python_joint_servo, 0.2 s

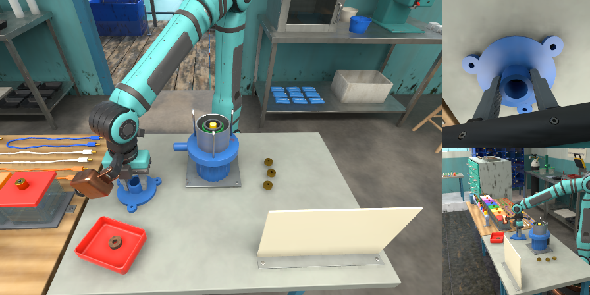R joints 35 -7 123 0 63 -35, 464 -279 26, 0 0 -100, 0 100 0, 40. Camera 927 -60 582, -75 4 -66, 4 100 2
arm.servo_j([0.606, -0.114, 2.149, 0.002, 1.103, -0.607])
arm.gripper.move(0.040)

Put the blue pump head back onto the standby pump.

arm.servo_j([0.608, -0.130, 2.123, 0.004, 1.144, -0.609])
arm.gripper.move(0.030)
